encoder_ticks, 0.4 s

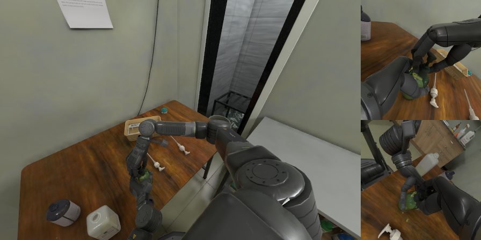R joints 56 42 -64 97 97 -74 -61, 402 -123 122, -1 -1 -100, -27 96 0, 16, tips 12 33 123, 24 67 126, 4 62 125, -13 58 122, -28 60 109. L joints 10 1 -63 94 -53 -57 142, 411 -136 76, 57 -71 -42, -78 -62 -1, 40, tips 17 -16 124, 21 -69 125, 4 -73 126, -13 -77 122, -27 -88 110. Torso joints 322. Base. Head -42 38. Camera 66 -59 675, 57 -53 -63, -67 -74 1
2683,2529,1314,3146,3148,1206,1349,16,12,33,123,24,67,126,4,62,125,-13,58,122,-28,60,109,2162,2062,1335,3112,1440,1401,3667,40,17,-16,124,21,-69,125,4,-73,126,-13,-77,122,-27,-88,110,322,0,0,2048,1571,2481

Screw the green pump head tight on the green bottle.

2654,2594,1310,3255,3034,1346,1624,2,20,58,112,20,46,119,4,53,121,-13,57,122,-28,60,109,2163,2062,1336,3114,1444,1401,3667,25,17,-44,118,20,-53,121,4,-64,123,-12,-72,121,-28,-89,110,321,0,0,2048,1571,2481
